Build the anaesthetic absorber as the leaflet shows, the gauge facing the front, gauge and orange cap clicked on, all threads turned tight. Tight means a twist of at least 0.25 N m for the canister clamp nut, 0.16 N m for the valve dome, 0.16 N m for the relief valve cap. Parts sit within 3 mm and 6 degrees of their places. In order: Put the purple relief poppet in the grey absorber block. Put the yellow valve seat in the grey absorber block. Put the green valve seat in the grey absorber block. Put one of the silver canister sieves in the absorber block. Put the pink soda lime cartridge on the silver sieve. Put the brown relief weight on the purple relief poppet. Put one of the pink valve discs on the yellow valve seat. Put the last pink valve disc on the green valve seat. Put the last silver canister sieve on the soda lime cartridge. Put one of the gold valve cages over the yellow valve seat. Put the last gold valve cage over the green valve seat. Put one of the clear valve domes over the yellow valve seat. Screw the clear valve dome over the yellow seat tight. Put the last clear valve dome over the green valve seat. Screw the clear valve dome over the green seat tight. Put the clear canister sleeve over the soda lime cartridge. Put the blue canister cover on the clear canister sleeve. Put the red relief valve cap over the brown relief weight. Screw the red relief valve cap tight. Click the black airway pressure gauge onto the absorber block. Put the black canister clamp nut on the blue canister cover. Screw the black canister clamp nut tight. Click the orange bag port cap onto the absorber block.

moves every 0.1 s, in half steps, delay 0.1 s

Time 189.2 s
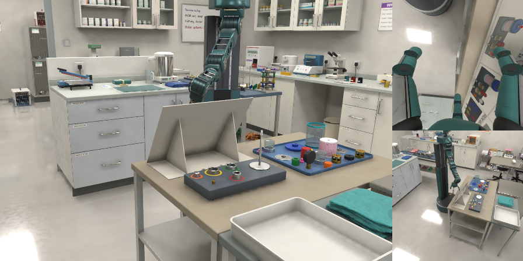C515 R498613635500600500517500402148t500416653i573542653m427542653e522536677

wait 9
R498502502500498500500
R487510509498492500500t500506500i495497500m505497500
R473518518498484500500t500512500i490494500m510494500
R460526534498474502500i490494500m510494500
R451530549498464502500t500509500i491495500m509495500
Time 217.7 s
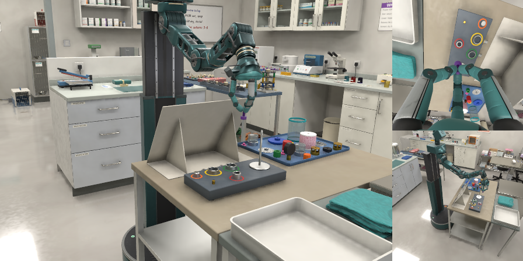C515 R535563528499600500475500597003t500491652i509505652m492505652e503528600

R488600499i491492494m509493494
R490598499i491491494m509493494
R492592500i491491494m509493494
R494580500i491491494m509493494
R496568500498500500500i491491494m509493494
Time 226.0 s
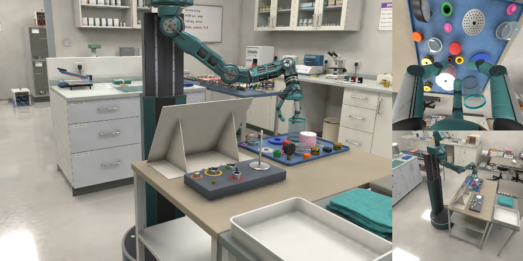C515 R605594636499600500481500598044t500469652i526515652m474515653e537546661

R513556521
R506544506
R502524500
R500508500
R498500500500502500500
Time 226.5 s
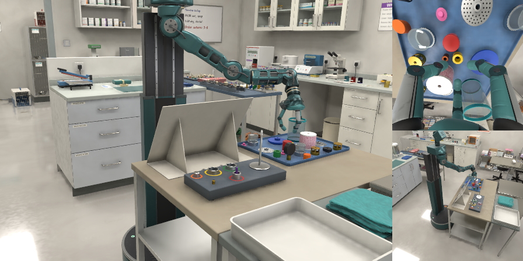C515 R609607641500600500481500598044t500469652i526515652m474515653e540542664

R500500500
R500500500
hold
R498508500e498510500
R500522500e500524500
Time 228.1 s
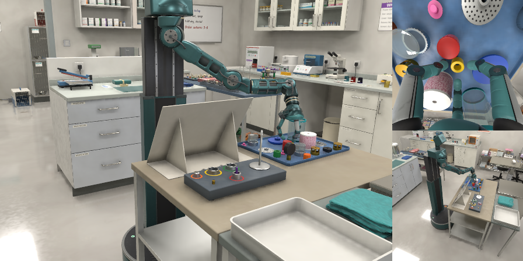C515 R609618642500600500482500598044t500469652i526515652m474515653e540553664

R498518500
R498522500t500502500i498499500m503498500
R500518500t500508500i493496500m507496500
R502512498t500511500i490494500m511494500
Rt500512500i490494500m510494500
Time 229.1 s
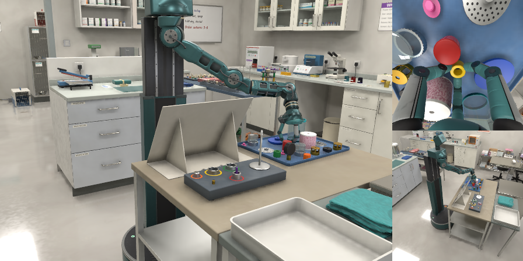C515 R609623641500600500482500598027t500478652i519511652m482511652e541552664

hold
R498496500
R500484500e498488500
R500468500e500470500
R500454500e498460500
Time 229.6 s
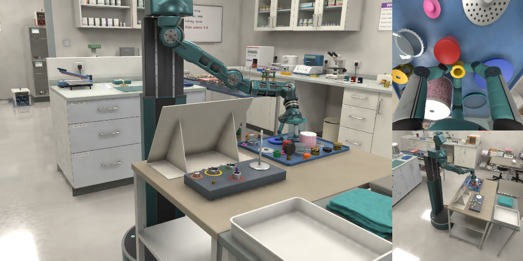C515 R609622641500600500481500598026t500479652i519511652m482510652e541551664

R498448502e496462500
R498450502e498460500
R498456500e500458500
R500460500e500456500
R500462500e500456500
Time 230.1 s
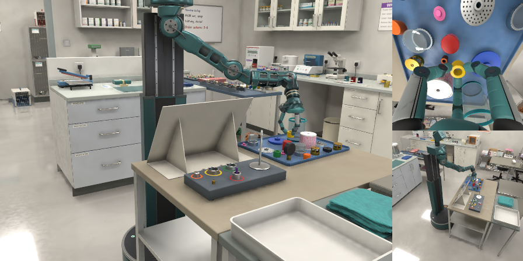C515 R609609642500600500482500598026t500479652i519511652m482510652e541540664

R500462500e500456500
R500468500e502454500
Re502466498
R500496500
hold
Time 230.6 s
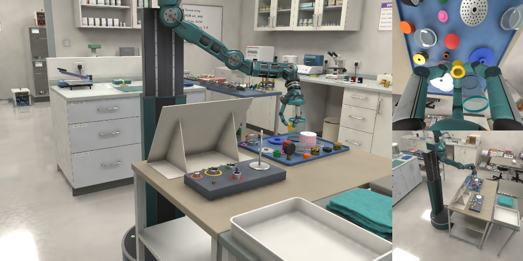C515 R609601642500600500481500598026t500479652i519511652m482510652e541529664

hold
hold
R496482494
R493464486500502500500
R480458465500508500500
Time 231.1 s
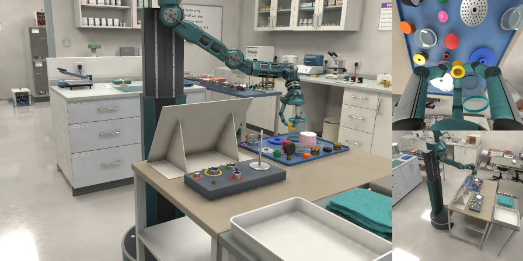C515 R609599641500600500481500598026t500479652i519511652m482510652e541530664

R467460444500512500500
R454468423500516500500
R447478411500520500500
R441488406500524500500
R437494408500524502500
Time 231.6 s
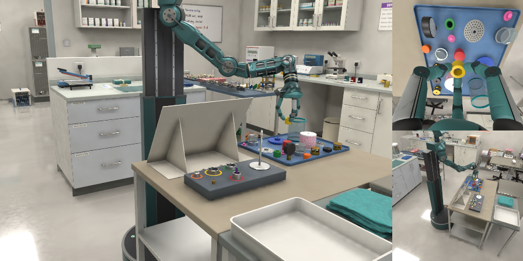C515 R600590625500600500493500600026t500479652i519511652m482510652e534538656

R435498410500522502500
R435500410500524500500
R433502412500524500500
R431502414500524500500
R429502416500524502500
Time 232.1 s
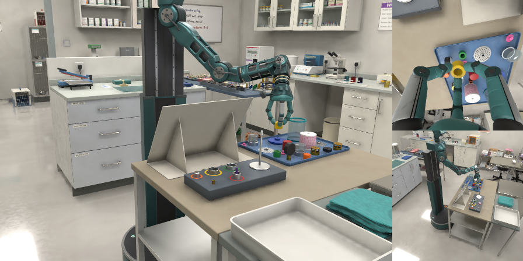C515 R584590603500600500514500599026t500479652i519511652m482510652e525543644

R427502416500524502500
R425500417498524500500
R423502419498524500500
R420502423500524500500
R420502423500526502500
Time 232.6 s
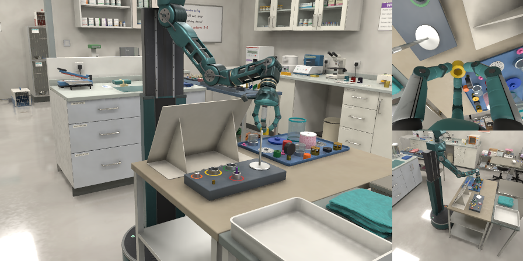C515 R563590579500600500537500593026t500479652i519511652m482510652e517545634

R418500425500526502500
R416500427500524500500
R414502429498524500500
R414504431498524500500t500507497i491494496m509496497
R414508435500524500500
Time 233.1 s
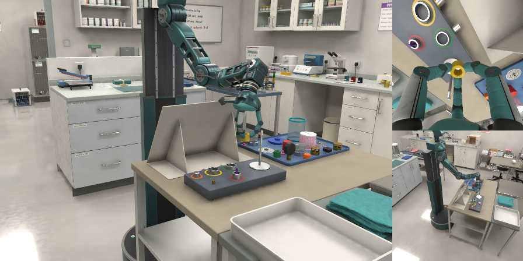C515 R540591559500600501557499582026t500479652i519511652m482510652e508544623

R412516437500522502500
R415530441500522502500
R423542447498520500500
R440554462498514500500
R459558476498510500500
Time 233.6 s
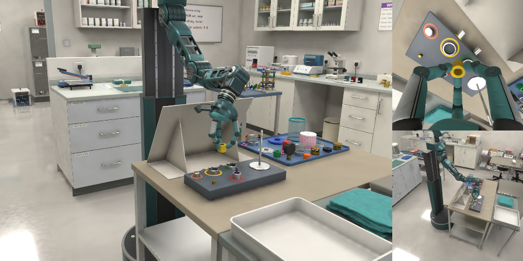C515 R518597543500600501573499568026t500479652i519511652m482510652e500540613

R481552487
R492540496
R498520500
R500506500
hold
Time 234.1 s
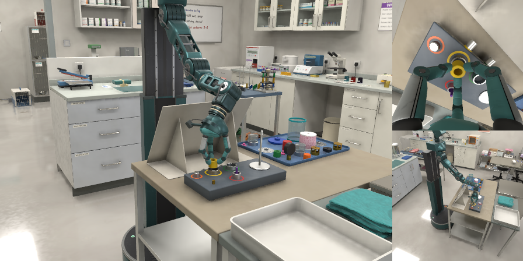C515 R512609539500600500576500565026t500479652i519511652m482510652e498537609

Ri491493496m509496496
hold
R502504502
R504506502
R502506502
R500504500500502500500i491493495m509496496
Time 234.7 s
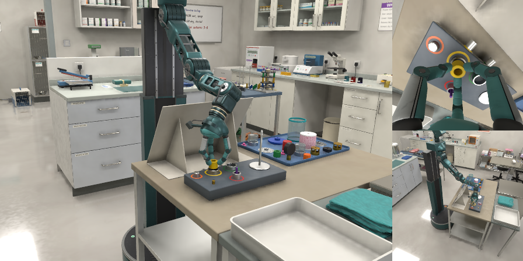C515 R512610539500600500576500565026t500479652i519511652m482510652e498537609

R500506500
R500504498500500500500
R500502500
R500502500
R500504500
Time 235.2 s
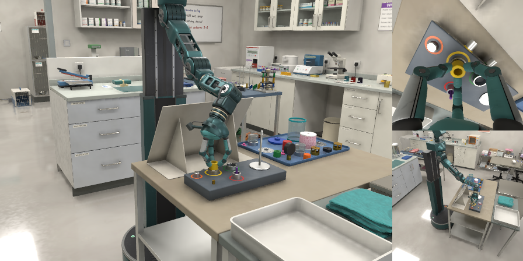C515 R512611539500600500576500565025t500479652i519511652m482510652e498536608

R500506500
hold
Ri490493495m509496496
Ri490493495m509496496
Ri490493495m509496496
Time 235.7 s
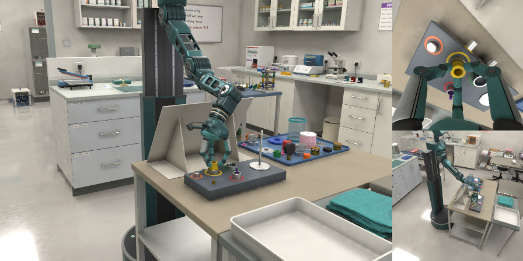C515 R512611539500600500576500565025t500480651i519511652m482510652e499536608

Ri490493495m509497496
R500502502i490493495m509497496
Ri490493495m509497496
Ri490493495m509497496
R500502502i490493495m509497496
Ri490493495m509497497
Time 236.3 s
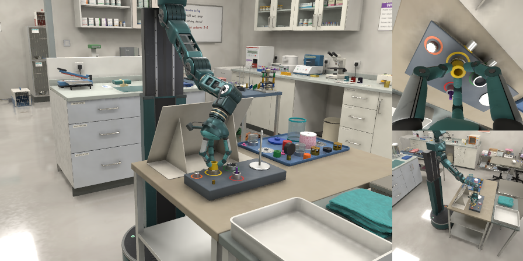C515 R512611540500600500576500565025t500480651i519511652m482510652e498536608

Ri490493495m509497497
R500504500i490493495m509497497
R498502498i490493495m509497496
Ri490493495m509497496
Ri490493495m509497496
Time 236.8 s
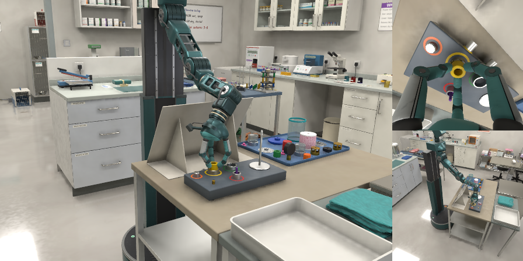C515 R512612540500600500576500565025t500479652i519511652m482510652e498536608

Ri490493495m509497496
Ri490493495m509497496
R500502500i490493495m509497496
R500506500i490493495m509497497
R500510500i490493495m509497497
R500510500i490493495m509497497
R500508500t500505498i492495497m507498498
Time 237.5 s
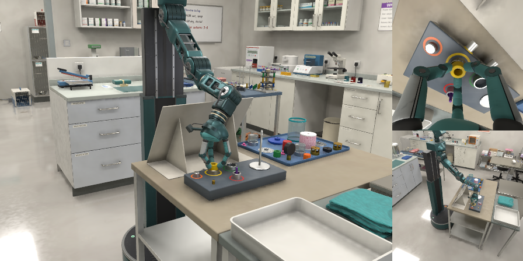C515 R512613540500600500576500565026t500479652i519511652m482510652e499535608

Rt500502499i497498499m502499499
R500502500t500499500i501500500m499500500
Rt500499500i501501500m499501500
Rt500498500i502501500m498501500
Rt500498500i502501500
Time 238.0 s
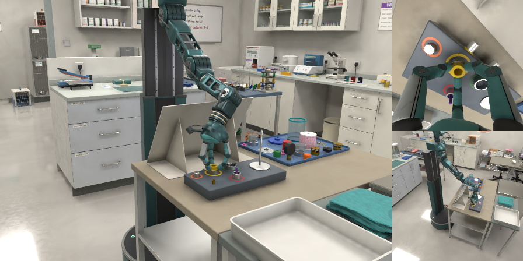C515 R512614540500600500576500565029t500478652i520512652m481511653e499534607

Rt500495500i504502500m496503500
hold
Rt500496500m496502500
hold
Rt500499501
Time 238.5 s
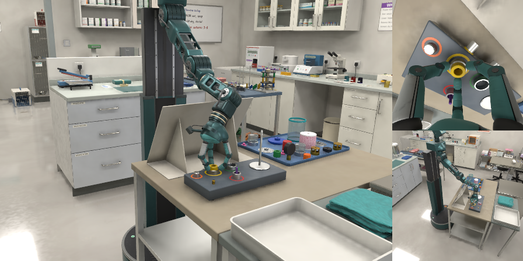C515 R512614540500600500576500565039t500472652i524514652m476514653e499534607

hold
R500490500t500498500i502501500m498501500
R500474500t500498500
R500452500
R500430500
R500412502
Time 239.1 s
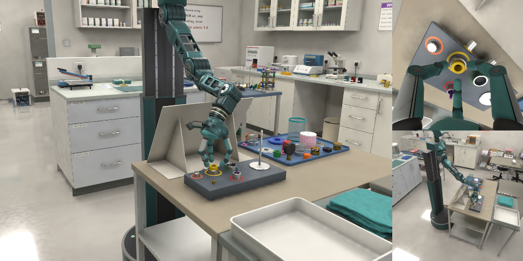C515 R512609539500600500576500565044t500470652i526515652m474515653e498537609

R502400500
R510402505502498500500
R525414510502494500500
R549436521502488502500
R574456532500480502500
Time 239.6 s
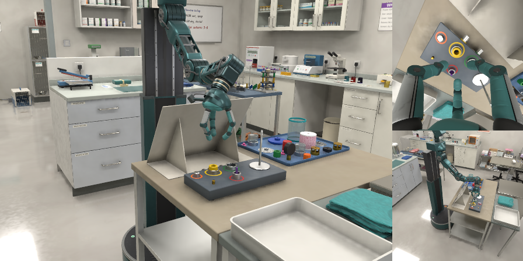C515 R515585541500600500575500566044t500470652i526515652m474515653e499538610

R590476545500476500500
R595494554500476500500
R595508558500476500500
R591516561500474500500
R586520563502474498500
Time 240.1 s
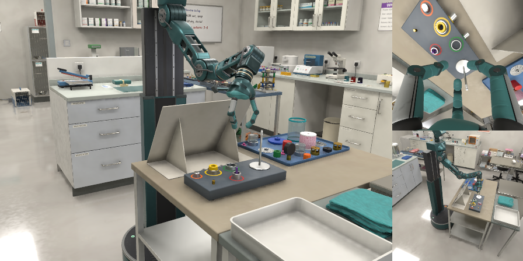C515 R537579553499600500560501580044t500470652i526515652m474515653e509538617

R586520567502474498500
R584520573500474500500
R580522577500474500500
R576522579500474498500
R571522582500474498500
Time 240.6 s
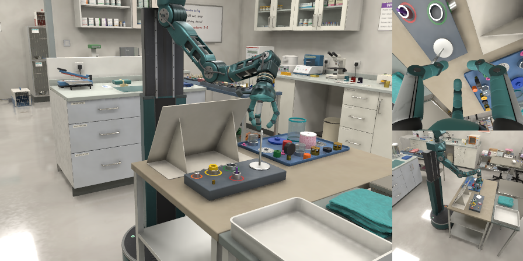C515 R560584571499600500539500592044t500470652i526515652m474515653e518541629

R567522586500476500500
R563526586500476500500
R557534587500474500500
R553544587502476500500
R545556579502478498500
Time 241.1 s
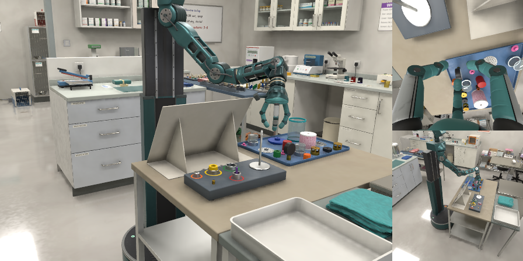C515 R578592594499600499516501599044t500470652i526515652m474515653e523544641

R536572566500482498500
R521580547500488498500
R510580527500494500500
R504568508
R502550500
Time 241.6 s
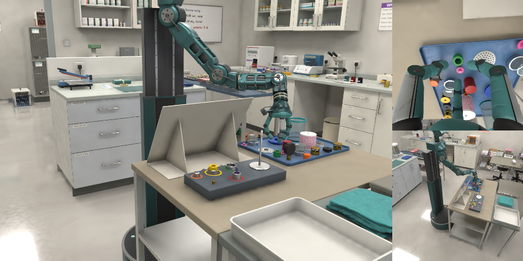C515 R586608609499600500503500600044t500470652i526515652m474515653e525545649

R500532498500500498500
hold
R498502500
hold
hold
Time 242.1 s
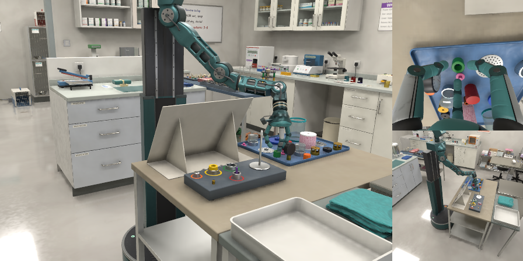C515 R586618609500600500502500600044t500470652i526515652m474515653e526544649

R500506500
R500512502
R502518500
R500520500t500503500i498499500m503498500
R498516500t500508500i493496500m508496500
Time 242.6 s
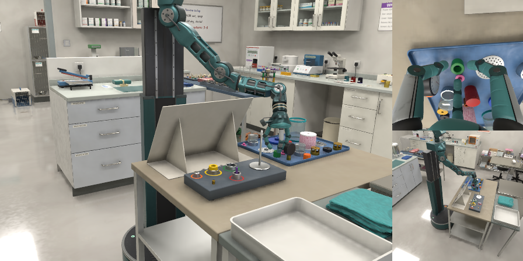C515 R586620610500600500502500600044t500470652i526515652m474515653e527543648

R500510500t500512500i490494500m511494500
Rt500511500i490494500m510494500
R500502500t500503499i497498499m504498498
Rt500505497i494496496m507496495
Rt500508495i490494494m512493493
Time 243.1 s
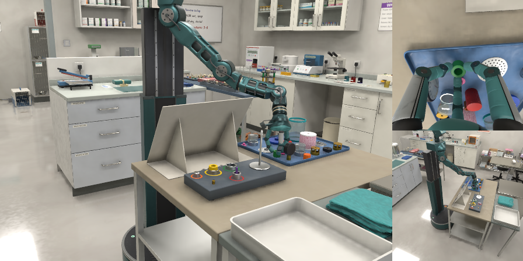C515 R586623610500600500502500600027t500479653i520511653m481511654e529541648

hold
hold
R500488500t500507497m511494495
R500474500
R498456496
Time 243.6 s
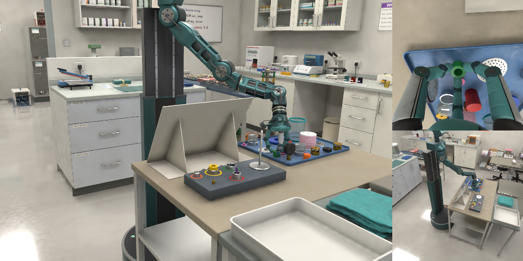C515 R586622610499600500502500600025t500480652i519511652m482511652e528542648

R495444488500504500500
R484430471500510500500
R475424452502516500500
R464430434502522500500
R456438423500524500500
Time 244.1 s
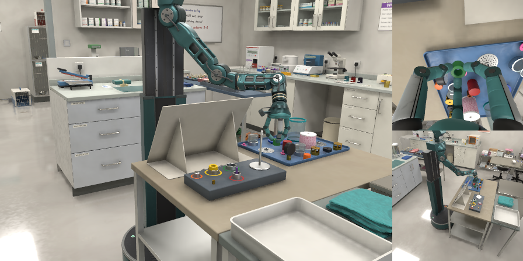C515 R583606604500600500509500600025t500480652i519511652m482511652e523545647

R447448419500526500500
R441458418500530502500
R437464418500530502500
R435466420500530500500
R430468422500530500500
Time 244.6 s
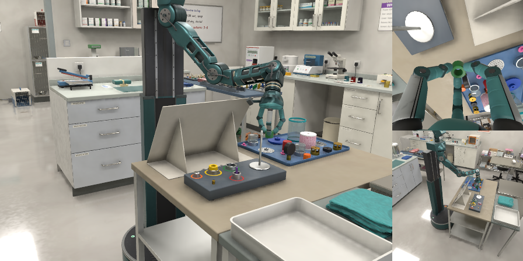C515 R569593583500600500533500594025t500480652i519511652m482511652e520543635

R426470426500530502500
R422470429500530502500
R420474431498530500500
R416482435498532500500
R415494439500530502500
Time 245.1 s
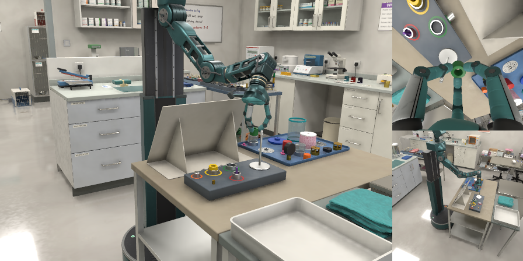C515 R549585563500600500558500581025t500480652i519511652m482511652e514540623

R423512447500526502500
R436532458500522500500
R455558475500514500500
R475574488500508500500
R490580497
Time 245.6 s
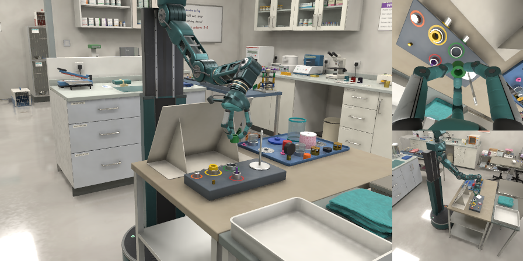C515 R530591550500600501575499566025t500480652i519511652m482511652e506539616

R500572498
R502558500
R500540500
R500522500
hold
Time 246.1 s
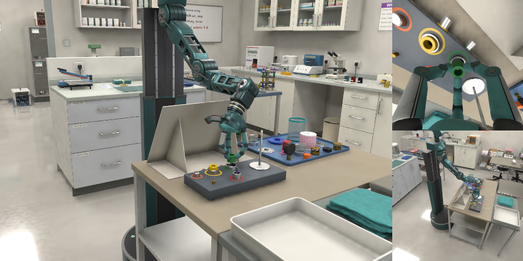C515 R529608550500600501576499565025t500480652i519511652m482511652e506538615

hold
hold
R500504500
R500508500
R500506500
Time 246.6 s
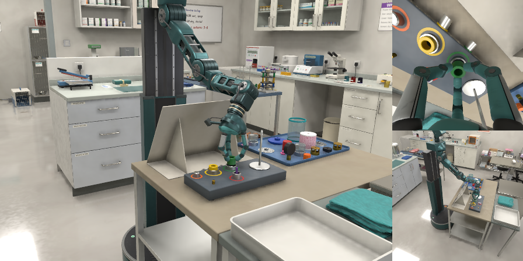C515 R529610550500600501576499566025t500480652i519511652m482511652e506538615

R500504500
R500504500
hold
R500504500
R500504500
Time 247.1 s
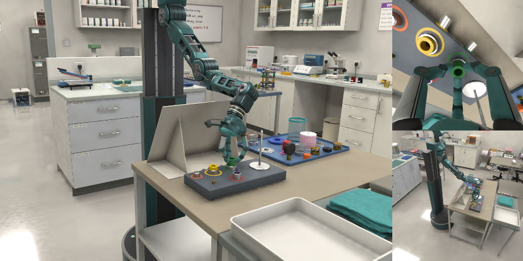C515 R529611550500600501576499565025t500480652i519511652m482511652e506538614

hold
hold
R500508500
R500514500
R500512500
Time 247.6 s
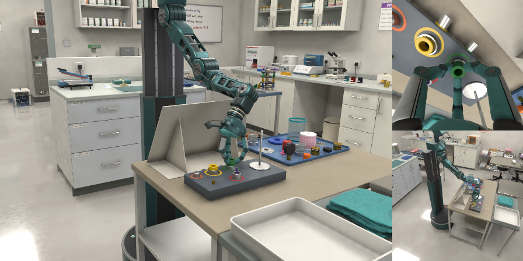C515 R529612550500600501576499565025t500480652i519511652m482511652e507537614

R500508500t500505498i492496497m508496497
Rt500502499i497499499m503498499
Rt500499500i501500500m499500500
Rt500499500i501501500m499501500
Rt500498500i502501500m498501500
Rt500498500i502501500
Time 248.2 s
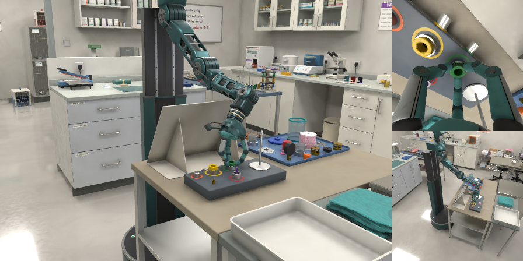C515 R529614550500600501576499565030t500478652i521512652m480512652e507536613

Rt500495500i504502500m496502500
Rt500495500
hold
Rt500497500m498501500
hold
R500498500
R500490500
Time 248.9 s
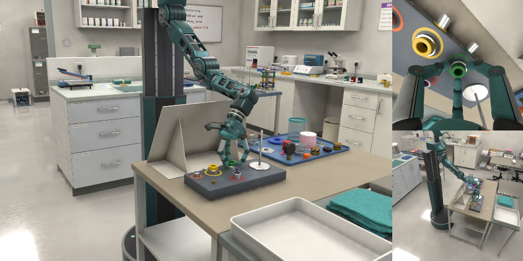C515 R529614550500600501576499565040t500471652i524514652m476514652e507536613

R500484500
R500484502
R500486502
hold
hold
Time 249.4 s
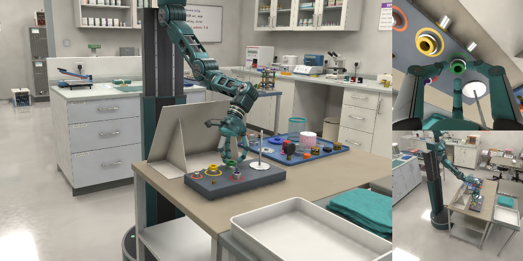C515 R529611550500600500576500565040t500471652i524514652m475514652e506538615

hold
hold
Rt500499501i502501501m499501501
Rt500489504i510506504m490506503
Rt500472505i526515505m474515505
Rt500455501i540523501m460523501
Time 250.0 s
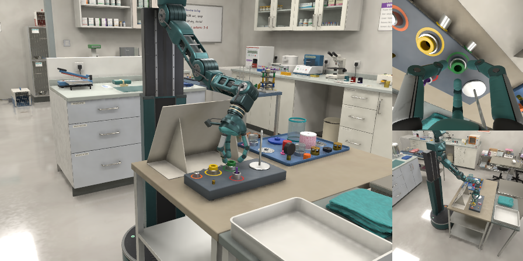C515 R529610550500600501576499565052t500465655i529517654m471517654e506538615

Rt500457497i539523497m461523497
Rt500470495
hold
hold
hold
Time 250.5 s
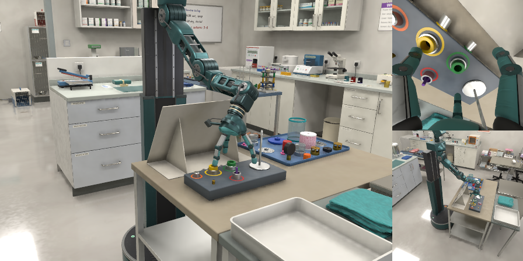C515 R529610550500600501576499565148t500416653i572542653m428542653e506538615

hold
hold
R500484500t500507500i497498499m503498499
R500468500t500513500i492496499m508495499
R500450500t500513500i491495499m510494499
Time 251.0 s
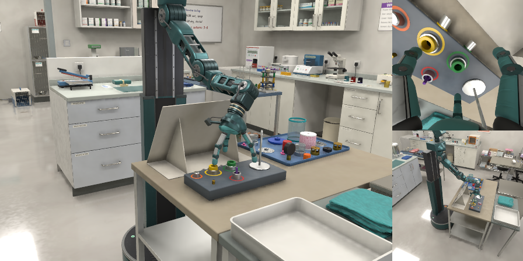C515 R529608550500600500576500565146t500419652i571541653m429541653e506538615

R500436500t500510500i490494500m510494500
R510422499500494500500t500506500i490494500m511494500
R520420499500486502500t500504500i489494500m511494500
R534432498500478502500t500504500i490494500m511494500
R542450498500472500500t500506500i489494500m511494500
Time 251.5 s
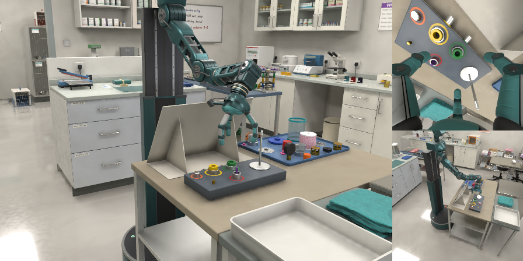C515 R532590550500600500571500570112t500433653i555532652m446531652e506539616

R550468499500468500500t500507500i489494500m511494500
R552480501500466500500t500508500i489494500m511494500
R554490503500466500500t500509500i489494498m511494497
R554494505500466498500t500509500i490494493m510494492
R556498507500466500500t500509500i490494489m510494488
